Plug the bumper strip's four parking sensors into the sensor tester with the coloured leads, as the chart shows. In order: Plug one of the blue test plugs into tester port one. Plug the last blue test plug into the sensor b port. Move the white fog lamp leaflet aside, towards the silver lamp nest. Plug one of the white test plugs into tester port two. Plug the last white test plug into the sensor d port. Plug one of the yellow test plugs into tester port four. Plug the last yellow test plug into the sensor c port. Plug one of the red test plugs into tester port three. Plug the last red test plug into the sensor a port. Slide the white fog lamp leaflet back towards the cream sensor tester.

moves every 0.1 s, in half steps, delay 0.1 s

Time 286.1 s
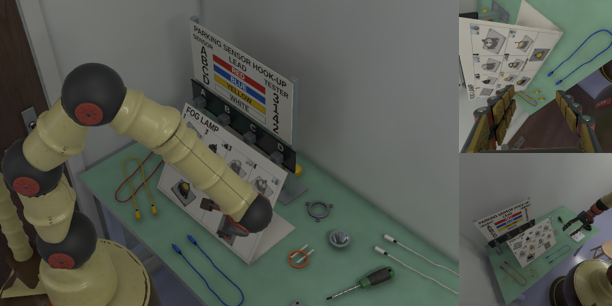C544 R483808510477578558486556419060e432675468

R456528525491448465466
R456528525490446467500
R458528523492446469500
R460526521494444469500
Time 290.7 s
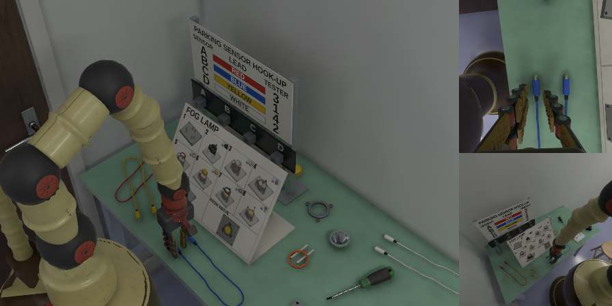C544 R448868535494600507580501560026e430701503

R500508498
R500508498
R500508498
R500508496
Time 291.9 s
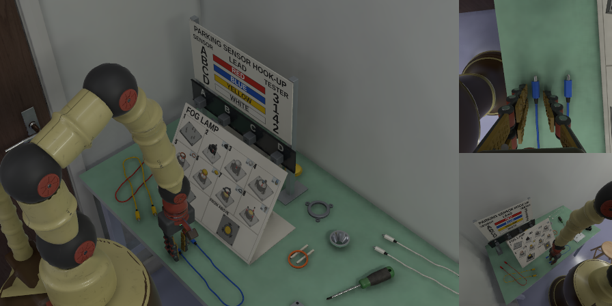C544 R449871535494600507580501560026e431703504

R500498498502500500474
hold
hold
R500500498
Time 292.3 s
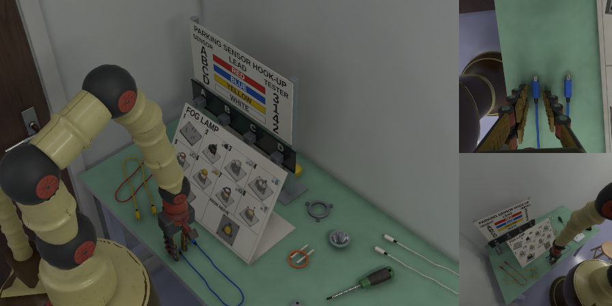C544 R449871535494599508580500560026e431703504

R500500498500500500500
hold
hold
hold
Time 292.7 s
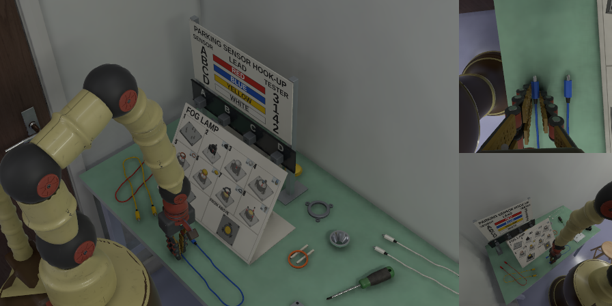C544 R449871535493599508580501560012e431704504

hold
hold
R496472502502504498500
R491444509504508494500
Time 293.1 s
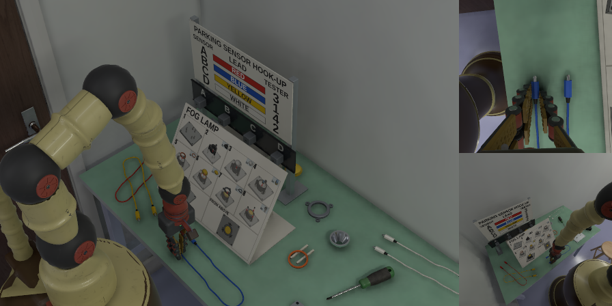C544 R449871535494599508580500560012e431704504

R484416525507516492500
R475406540506522494500
R467408566508530497500
R461424585508536501500
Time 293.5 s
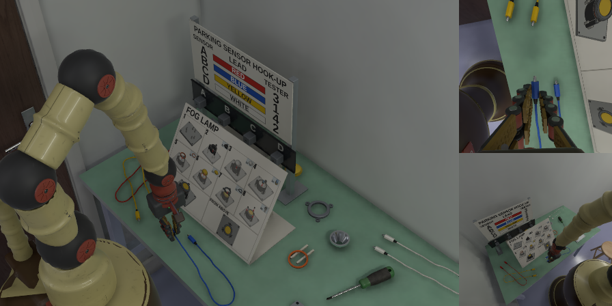C544 R444851544502599514589492545011e421687500

R454446601508540505500
R452466611508542507500
R449478615507544509500
R447482614507544509500
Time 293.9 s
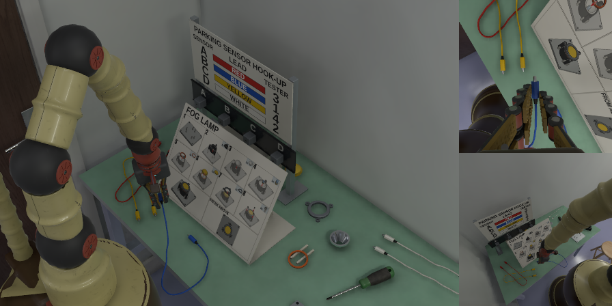C544 R434844566504598517598493516011e416682511

R447484614507544509500
R447484614507542511500
R451484617507542511500
R455484615507544509500
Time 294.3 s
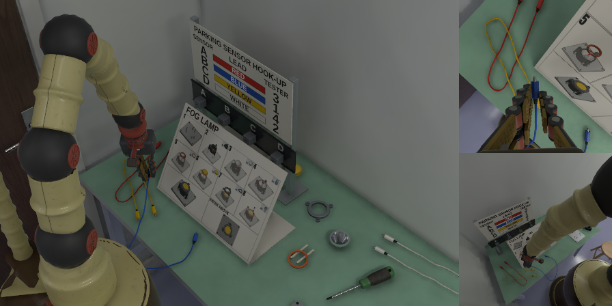C544 R424841591504598520599499485011e410685522

R473484618502546506500
R497484618496548502500
R536484611486546495500
R567484595481542487500
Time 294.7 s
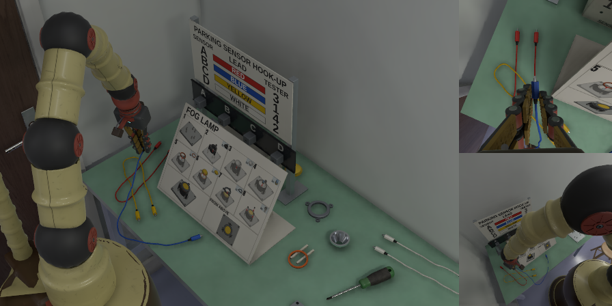C544 R424838616509599513588498453011e408693536

R592484577475538480500
R606486562474534476500
R612494553474530474500
R611510544476528472500
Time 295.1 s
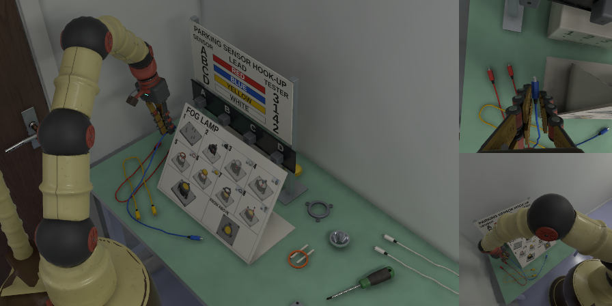C544 R445836631524597489572475435011e414708553

R597544523482520477500
R578576500489510485500
R560592476497504492500
R543588467
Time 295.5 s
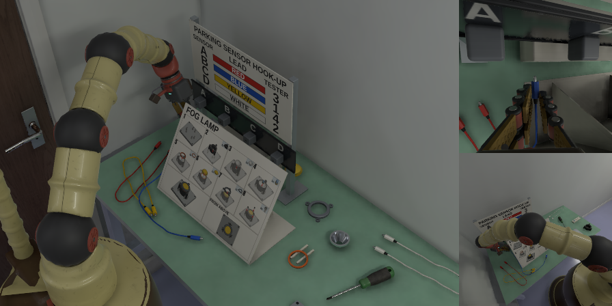C544 R461848634532592477561461431011e419723563

R529568466
R518546475
R509520487502498500500
R503506492
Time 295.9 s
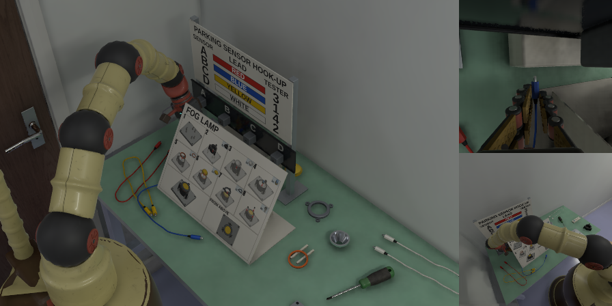C544 R467862628533592477561461431011e424731565

hold
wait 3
R498496496
hold
hold
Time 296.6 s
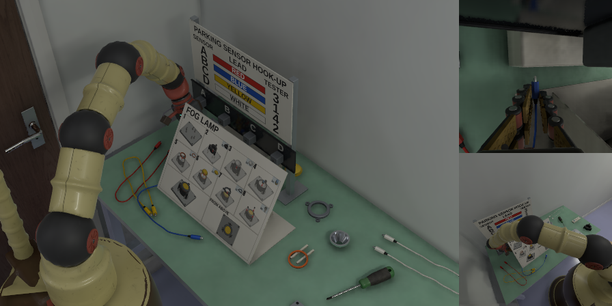C544 R467862628533592478561462431011e424730564

hold
R502496498
R506494500
R508494503
R508494505
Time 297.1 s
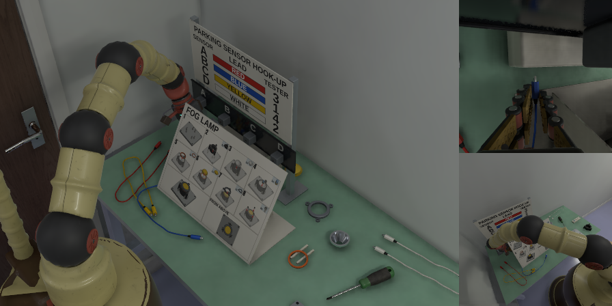C544 R468861628533592478561462431011e424731565

R508494505
R508494507
R508496505
R510496505
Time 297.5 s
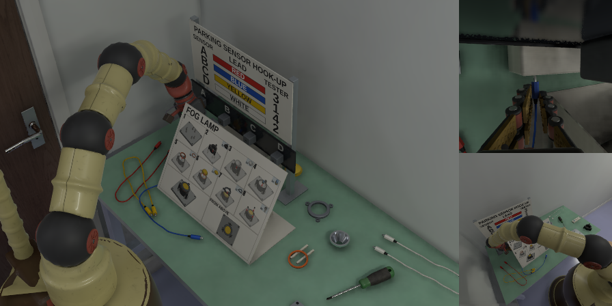C544 R469861630532592478561462431011e425732565

R510496505
R510494505
R510494507
R512494507
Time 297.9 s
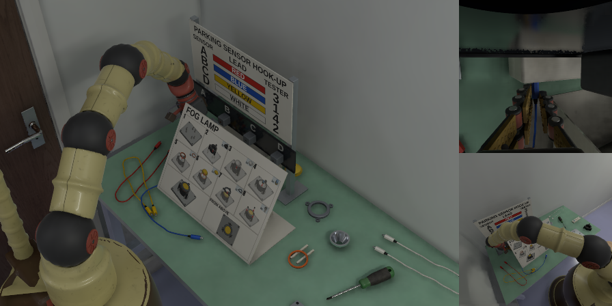C544 R471861631532592477561461431011e426734566

R513494509
R513494511
R513494511
R513492509
